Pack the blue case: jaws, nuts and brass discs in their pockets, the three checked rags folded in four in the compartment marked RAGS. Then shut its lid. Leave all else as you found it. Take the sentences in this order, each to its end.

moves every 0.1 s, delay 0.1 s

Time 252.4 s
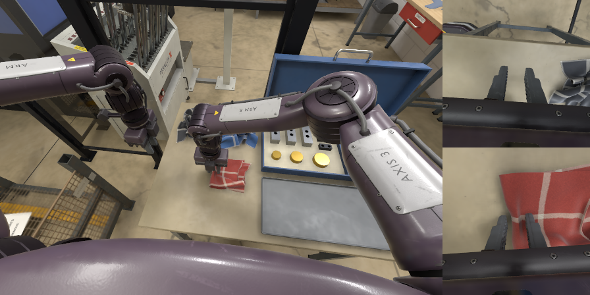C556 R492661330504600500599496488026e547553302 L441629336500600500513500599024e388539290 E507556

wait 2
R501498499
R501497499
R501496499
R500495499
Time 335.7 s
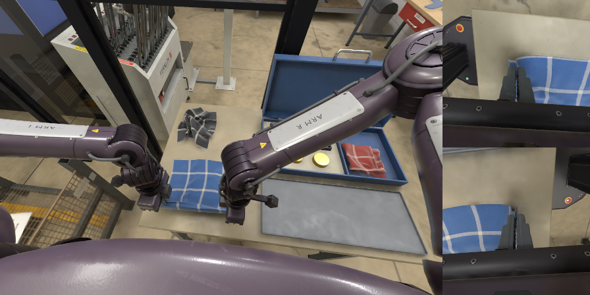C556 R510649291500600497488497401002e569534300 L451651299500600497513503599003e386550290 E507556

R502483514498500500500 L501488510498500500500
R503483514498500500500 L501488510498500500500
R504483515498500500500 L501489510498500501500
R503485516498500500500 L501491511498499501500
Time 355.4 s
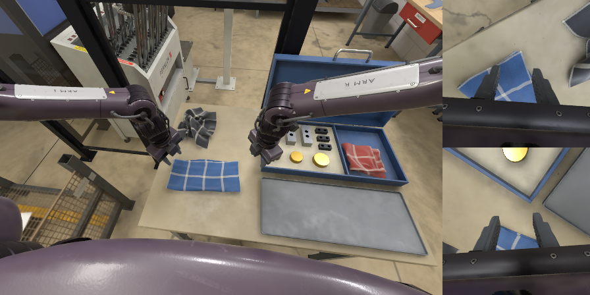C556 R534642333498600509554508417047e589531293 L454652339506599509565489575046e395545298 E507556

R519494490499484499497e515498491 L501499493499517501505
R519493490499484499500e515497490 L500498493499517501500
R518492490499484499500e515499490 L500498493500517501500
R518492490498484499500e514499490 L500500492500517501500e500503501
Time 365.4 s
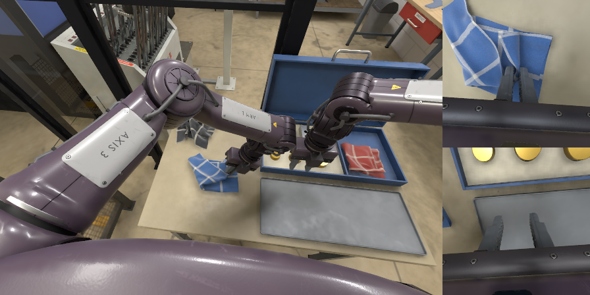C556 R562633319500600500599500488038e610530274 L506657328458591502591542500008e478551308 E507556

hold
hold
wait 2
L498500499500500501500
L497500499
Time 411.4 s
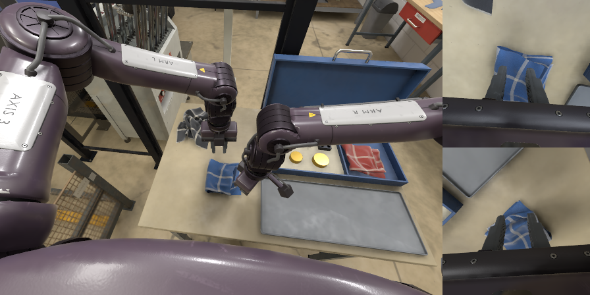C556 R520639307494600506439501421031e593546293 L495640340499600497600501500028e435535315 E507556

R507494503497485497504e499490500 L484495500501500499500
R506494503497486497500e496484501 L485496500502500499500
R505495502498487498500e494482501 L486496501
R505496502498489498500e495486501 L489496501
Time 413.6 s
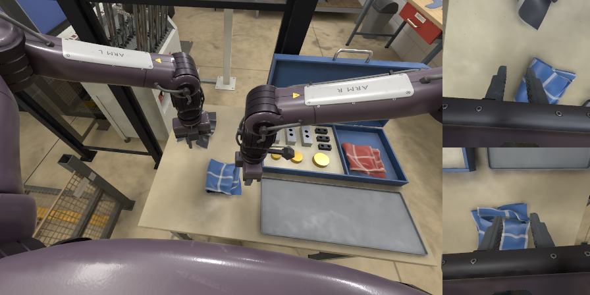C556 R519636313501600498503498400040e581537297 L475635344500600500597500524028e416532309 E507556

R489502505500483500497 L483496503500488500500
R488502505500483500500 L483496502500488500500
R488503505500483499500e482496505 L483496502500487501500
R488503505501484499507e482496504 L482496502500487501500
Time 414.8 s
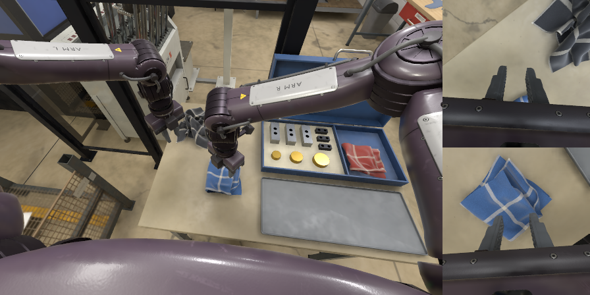C556 R502642321505600498573495431037e559536302 L455631350500600500569500573028e404534303 E507556

R488506503499484499500 L495499504500489500500
R488507503499483499500 L495499504500489500500
R487507504500483500500 L494498505501489500500
R487506503500483500500 L495498505501489500500
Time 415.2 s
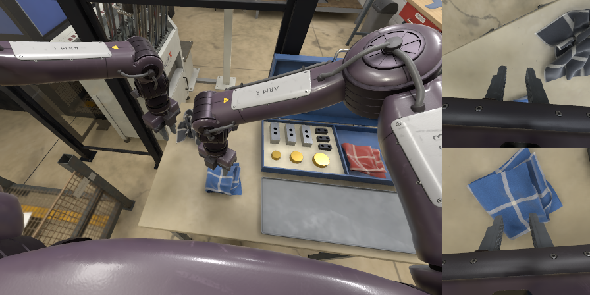C556 R497645323507600498588493452037e551537302 L453631352500600500555500584028e404535303 E507556

R488506503499483499500 L496498504500488500500e503499502
R489507503499484499500e482510499 L496498503500488500500
R490508503499485500500e487515500 L496498504500489500500
R492511502499487500500e491521501 L497498505500488500500
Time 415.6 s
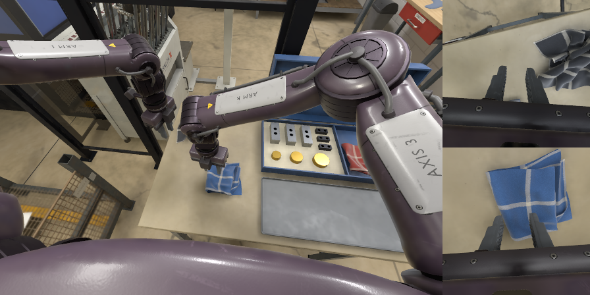C556 R491649325508600498597491476037e544540301 L450631354500600500539500592028e404535303 E507556

R493513502500491500500e491523500 L497498506500488500500
R496515500500496500500e493520500 L498499504500489501500
R498515499e494517500 L500499503500490501500
R500513499501500500500 L501499502500492500500
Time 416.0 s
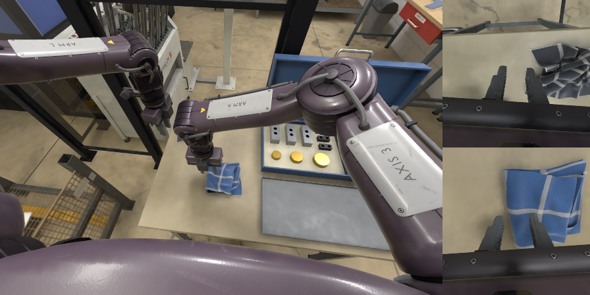C556 R488655326509600498599491487037e541549301 L449631357500600500522500598028e405535303 E507556

R501510499 L501499501500494500500
R501506499 L501499501501496500500
R500504499e499508499 L501499500501497500500
Re499508500 L501499499
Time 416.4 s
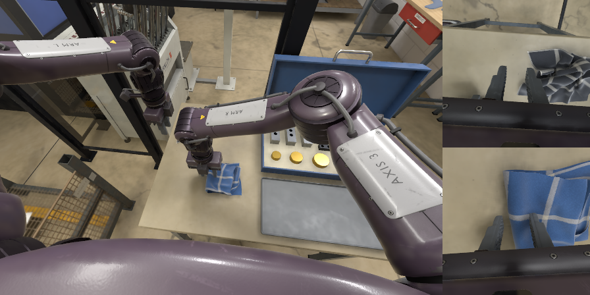C556 R488660326509600499599491488037e540552301 L449631358500600500513500599028e405536304 E507556

hold
L501498499500500500500
hold
L501499499
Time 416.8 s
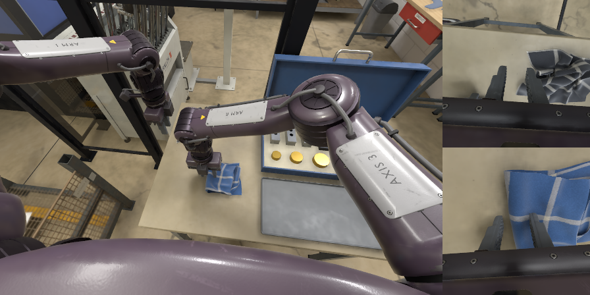C556 R488660326509600499599491487037e541553301 L449631358500600500513500599028e405536304 E507556

hold
R502499499
hold
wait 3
R502501499
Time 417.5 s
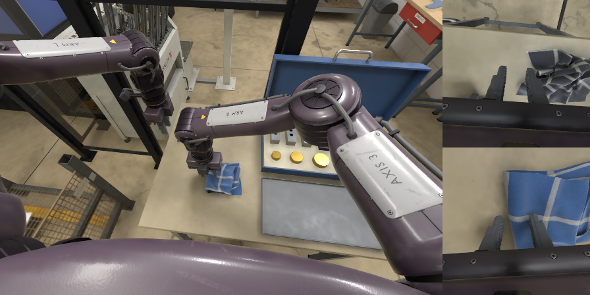C556 R488660326509600499599491487037e541553301 L449631358500600500513500599028e405536304 E507556

hold
R501500498
hold
R501500499
R501501499
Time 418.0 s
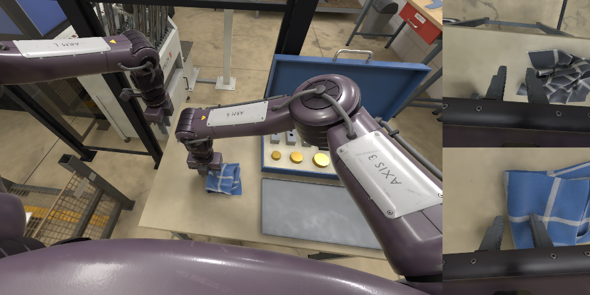C556 R488660326509600499599491487037e541553301 L449631358500600500513500599028e405536304 E507556

hold
hold
R501500499
R501500499500500500496
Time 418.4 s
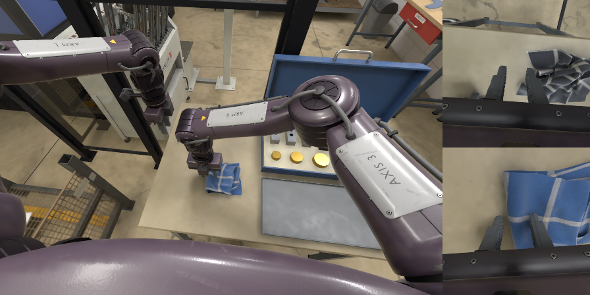C556 R488661326509600499599491487037e541554301 L449631358500600500513500599028e405536304 E507556

R501500498
R501501498
R501501499500500500506
R502500499500500500495
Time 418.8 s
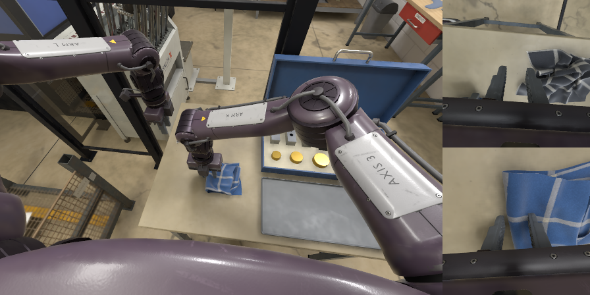C556 R488662326509600499599491487033e540554301 L449631358500600500513500599028e405536304 E507556

hold
R503500498500500500495
R504500498
R504500499500500500495
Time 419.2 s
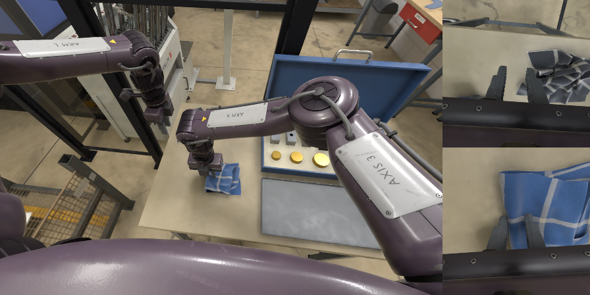C556 R489662326509600499599491488023e541554301 L449631358500600500513500599028e405536304 E507556

R504500499
R504500498500500500495
R504500498
R504501498500500501496
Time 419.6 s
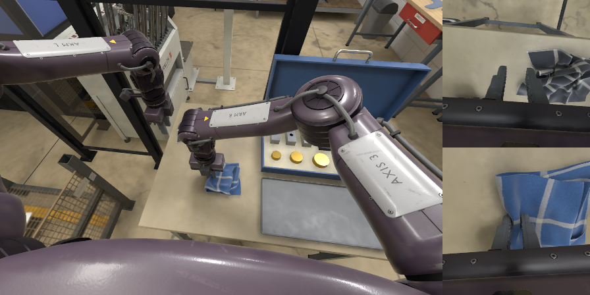C556 R490661326509600499599491487014e542554302 L449631358500600500513500599028e405536304 E507556

R504501499
R504501499500500500496
R504500498
R504501498
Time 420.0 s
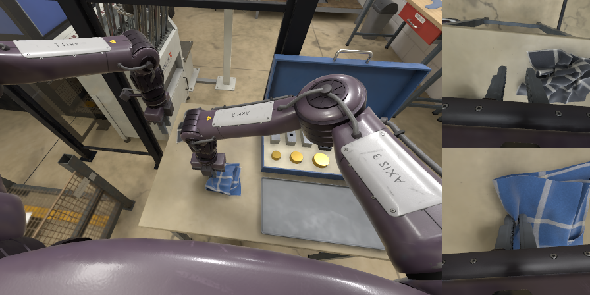C556 R491661326509600499599491488008e544553302 L449631359500600500513500599028e405536304 E507556

R504501499
hold
hold
R502500498
hold
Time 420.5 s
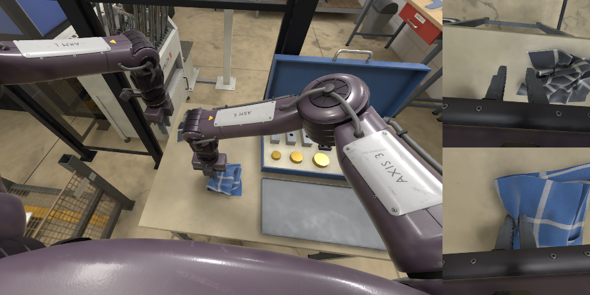C556 R492661326509600499599491487008e545553302 L449631358500600500513500599028e405536304 E507556

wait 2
R501500499
hold
R501499499
R501498499
hold
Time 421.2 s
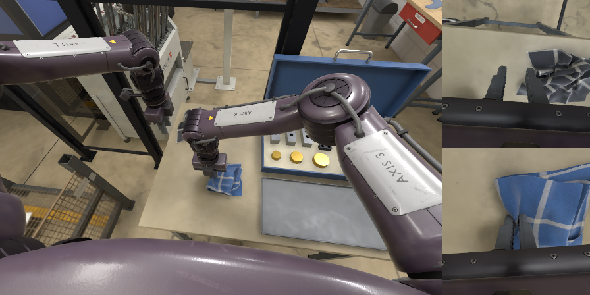C556 R492661326509600498599491488008e545553302 L449631358500600500513500599028e405536304 E507556

hold
hold
R502497498
R504494498
R507490498500500499500
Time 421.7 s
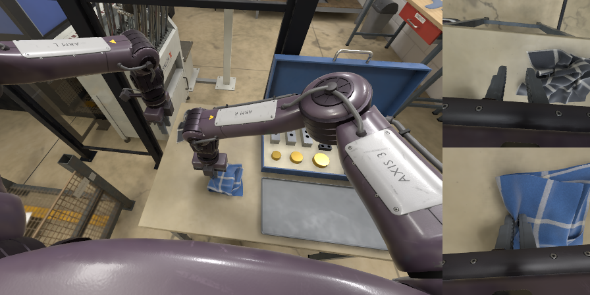C556 R493660325509600499599491488008e546552302 L449631358500600500513500599028e405536304 E507556

R509486498500500498500
R511482498500500498495
R513479497500500498500
R515478497500500497500
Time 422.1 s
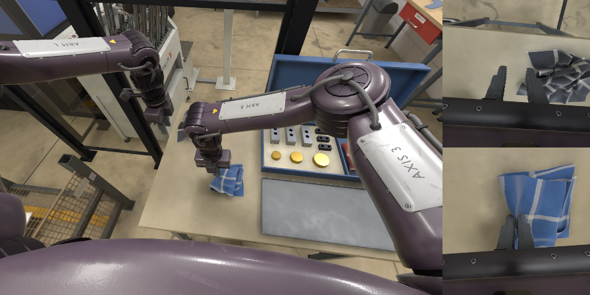C556 R498653325512599499598488488004e550547303 L449631358500600500513500599028e405536304 E507556

R515478497500500497500
R515478498500500497500
R515478498499500497500e506481498
R514480498499500498500e502478497
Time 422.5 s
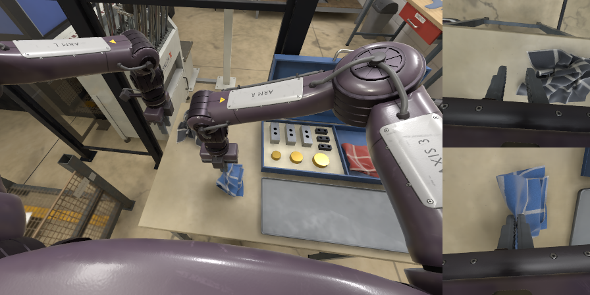C556 R504643324516599498598484488003e553539302 L449631358500600500513500599028e405536304 E507556

R513483498500500498500e502482497
R511487498500500498500e502490498
R509490499e501492498
R506492499500500499500
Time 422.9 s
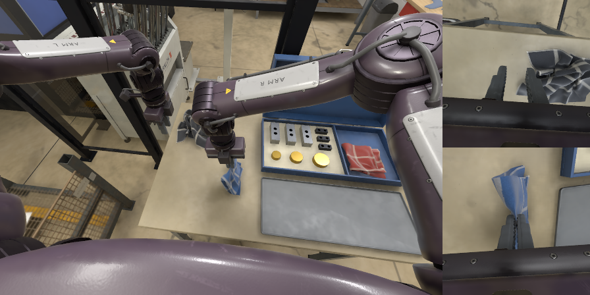C556 R508637324519598498597481488003e555532301 L449631358500600500513500599028e405536304 E507556

R504495498500500499500
R502497498
hold
R501499499
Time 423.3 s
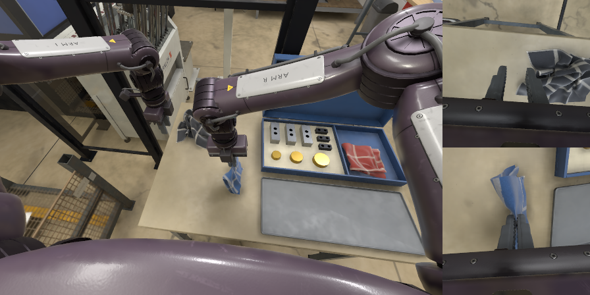C556 R509635324520598498597480488003e556531301 L449631358500600500513500599028e405536304 E507556

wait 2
R502497499
R503495499
R505491499e500492498
R507487500
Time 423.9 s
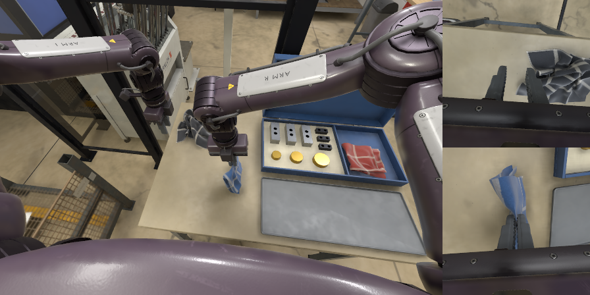C556 R510634324519598498597480488003e556529300 L449631358500600500513500599028e405536304 E507556

R508485500e502486496
R508485500499500500500e500483494
R508486500
R506489499
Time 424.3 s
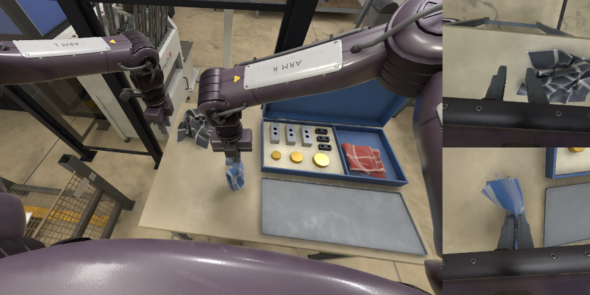C556 R513628325520598497597480488003e558523298 L449631358500600500513500599028e405536304 E507556

R504492499
R503495499500500499500
R502497499
hold
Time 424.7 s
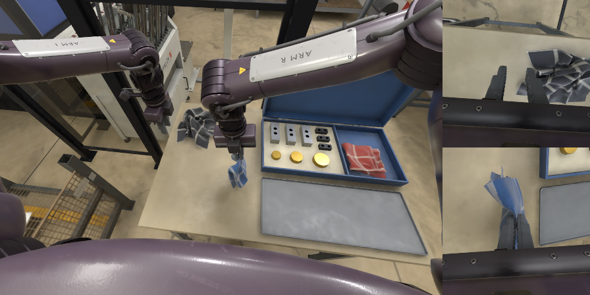C556 R514625325520598497597480488003e559521297 L449631358500600500513500599028e405536304 E507556

hold
hold
hold
hold
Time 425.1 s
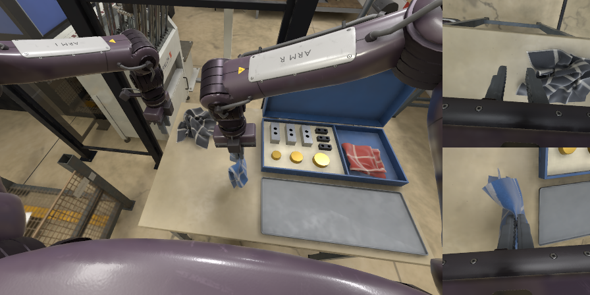C556 R514625325520598497597480488003e559521297 L449631358500600500513500599028e405536304 E507556

hold
hold
hold
hold
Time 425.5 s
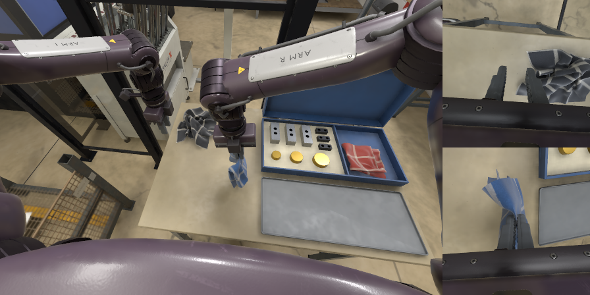C556 R514625325520598497597480488003e559521297 L449631358500600500513500599028e405536304 E507556

hold
hold
hold
hold
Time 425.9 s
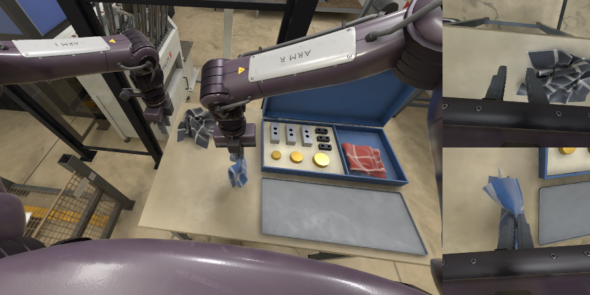C556 R514625325520598497597480488003e559521297 L449631358500600500513500599028e405536304 E507556

hold
hold
hold
hold
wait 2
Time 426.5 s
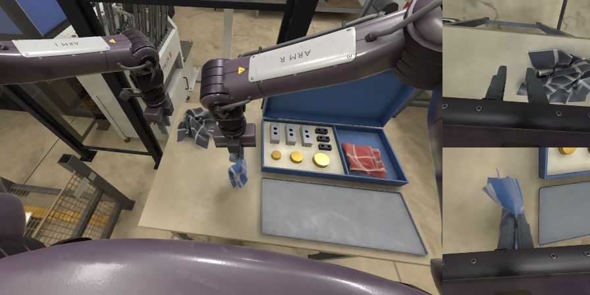C556 R514625325520598497597480488003e559521297 L449631358500600500513500599028e405536304 E507556

hold
hold
R507498499
R515497500
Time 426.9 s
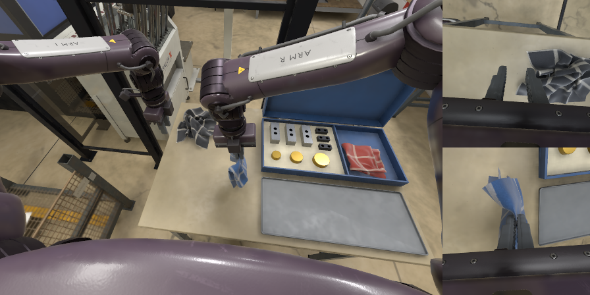C556 R515625325520598497597479488003e560521297 L449631358500600500513500599028e405536304 E507556

R525496500
R533495501
R542494501500500499500
R550493501e530491489
